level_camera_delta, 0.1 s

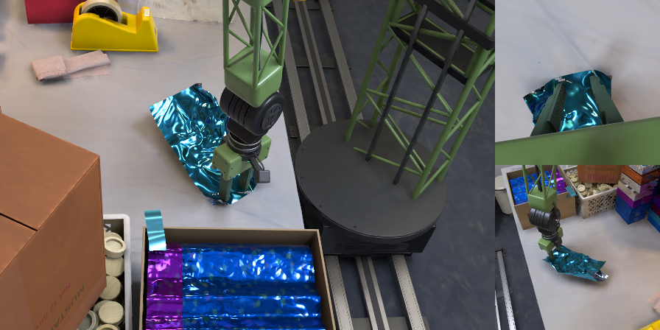R 106 1067 884, -3 100 -3, -74 -4 -67, 43. Base. Camera 1821, 9 74 67, 99 -13 0

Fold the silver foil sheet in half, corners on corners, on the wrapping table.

R500501499504500498501 B500500500
